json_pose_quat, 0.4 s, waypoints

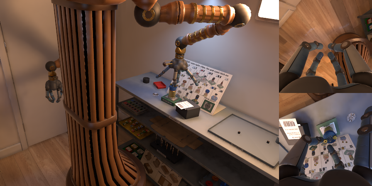R 495 -143 964, 0 0 -100, 89 45 0, 24, tips 0 -22 179, 141 0 162, 0 21 178, -145 0 158. L -115 559 702, 0 0 -100, 99 17 0, 30, tips 0 25 179, 24 0 179, 0 -25 179, -25 0 179. Base. Camera -652 -1023 1589, 60 66 -45, 76 -65 5
{"right": {"position": [0.495, -0.143, 0.964], "rotation": [0.000, 0.525, 0.851, -0.001], "gripper": 0.024, "thumb": [0.000, -0.022, 0.179], "index": [0.141, 0.000, 0.162], "middle": [0.000, 0.021, 0.178], "ring": [-0.145, 0.000, 0.158]}, "left": {"position": [-0.115, 0.559, 0.702], "rotation": [0.001, -0.643, -0.766, 0.000], "gripper": 0.030, "thumb": [0.000, 0.025, 0.179], "index": [0.024, 0.000, 0.179], "middle": [0.000, -0.025, 0.179], "ring": [-0.025, 0.000, 0.179]}, "base": [0.000, 0.000, 0.000]}

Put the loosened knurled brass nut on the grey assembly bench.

{"right": {"position": [0.495, -0.143, 0.963], "rotation": [-0.001, 0.646, 0.763, 0.002], "gripper": 0.023, "thumb": [0.000, -0.022, 0.178], "index": [0.147, 0.000, 0.157], "ring": [-0.146, 0.000, 0.157]}, "left": {"index": [0.025, 0.000, 0.179], "middle": [0.000, -0.024, 0.179], "ring": [-0.024, 0.000, 0.179]}}
